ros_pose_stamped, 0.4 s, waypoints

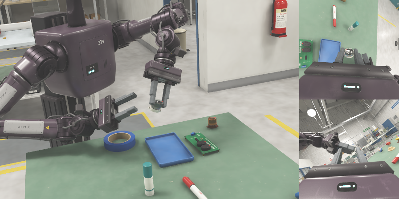R 473 -210 194, 84 30 44, 51 -69 -51, 44. L 545 -172 194, 17 -61 -77, -57 -70 43, 30. Camera 1151 -1025 620, -56 74 -37, 82 57 -7
right_pose: {position: {x: 0.4728, y: -0.2095, z: 0.1936}, orientation: {x: -0.523, y: 0.069, z: -0.756, w: 0.387}}
right_gripper: {position: 0.0442}
left_pose: {position: {x: 0.5447, y: -0.1717, z: 0.1940}, orientation: {x: 0.905, y: -0.259, z: 0.175, w: 0.288}}
left_gripper: {position: 0.0296}

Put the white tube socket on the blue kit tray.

right_pose: {position: {x: 0.4727, y: -0.2102, z: 0.1928}, orientation: {x: -0.522, y: 0.070, z: -0.757, w: 0.387}}
left_pose: {position: {x: 0.5423, y: -0.1424, z: 0.1059}, orientation: {x: 0.849, y: -0.322, z: 0.364, w: 0.208}}
left_gripper: {position: 0.0001}
